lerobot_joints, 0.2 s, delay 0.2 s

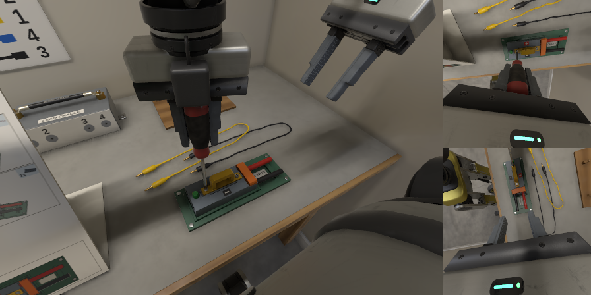R joints 134 95 -98 121 -50 105 133, 269 -319 222, 3 47 -88, 100 -6 0, 44. L joints 110 -6 -80 92 -69 97 -103, 290 -110 192, 0 0 -100, -40 -92 0, 29. Torso joints 341. Base. Head -30 47. Camera 109 -40 374, 59 -34 -73, -50 -86 0
{"right_j1.pos": 134.0, "right_j2.pos": 95.5, "right_j3.pos": -98.1, "right_j4.pos": 120.5, "right_j5.pos": -49.7, "right_j6.pos": 104.7, "right_j7.pos": 133.3, "right_grip.pos": 40, "left_j1.pos": 110.0, "left_j2.pos": -5.7, "left_j3.pos": -79.8, "left_j4.pos": 91.9, "left_j5.pos": -69.4, "left_j6.pos": 97.1, "left_j7.pos": -103.0, "left_grip.pos": 26, "t1.pos": 341.3, "forward.pos": 0.0, "left.pos": 0.0, "turn_left.pos": 0.0, "pan.pos": -30.3, "tilt.pos": 47.1}

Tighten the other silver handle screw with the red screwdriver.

{"right_j1.pos": 134.1, "right_j2.pos": 95.5, "right_j3.pos": -98.1, "right_j4.pos": 120.5, "right_j5.pos": -49.7, "right_j6.pos": 104.7, "right_j7.pos": 133.4, "right_grip.pos": 40, "left_j1.pos": 115.9, "left_j2.pos": -5.0, "left_j3.pos": -85.1, "left_j4.pos": 91.7, "left_j5.pos": -64.0, "left_j6.pos": 91.4, "left_j7.pos": -53.4, "left_grip.pos": 0, "t1.pos": 341.0, "forward.pos": -0.1, "left.pos": 0.0, "turn_left.pos": 0.0, "pan.pos": -30.3, "tilt.pos": 47.0}
